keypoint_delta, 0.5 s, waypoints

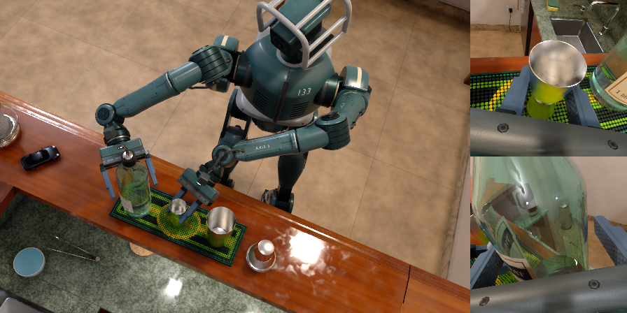R -146 1124 525, 38 21 -90, -92 -1 -39, 101. L -33 1217 494, -59 46 -66, -75 -1 66, 38. Base. Camera 2335, 9 87 49, 99 -11 0

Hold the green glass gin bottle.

R502524499496492496504492500 L500500500507500494493499507 B500500500
